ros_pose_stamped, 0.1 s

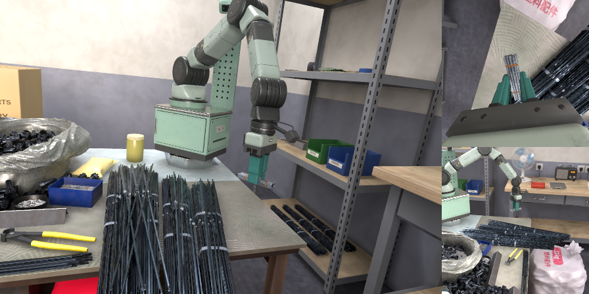R 328 405 125, 0 0 -100, 99 -16 0, 22. Camera 1035 618 375, -88 -41 -24, -44 89 10
pose: {position: {x: 0.3278, y: 0.4054, z: 0.1255}, orientation: {x: -0.763, y: -0.647, z: -0.002, w: 0.001}}
gripper: {position: 0.0221}

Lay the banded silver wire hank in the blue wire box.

pose: {position: {x: 0.3497, y: 0.3568, z: 0.1323}, orientation: {x: -0.740, y: -0.673, z: -0.001, w: -0.001}}
gripper: {position: 0.0000}
